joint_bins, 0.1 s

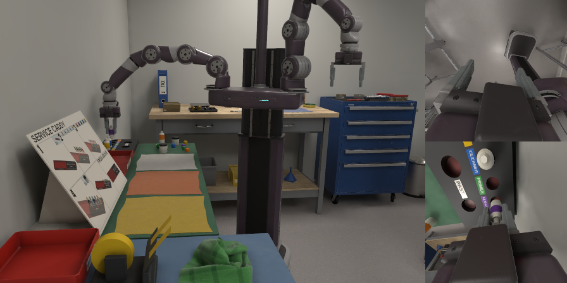R joints 70 69 9 54 0 48 -98, 243 -692 87, 0 0 -100, 46 -89 0, 27. L joints 56 -6 9 127 0 49 -57, 202 402 355, 0 1 -100, -1 -100 -1, 94. Torso joints 841. Base. Camera 1664 392 431, -91 -34 -22, -35 94 1

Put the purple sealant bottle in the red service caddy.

128 129 128 127 128 127 128 60 128 128 128 128 128 128 128 255 128 128 128 128
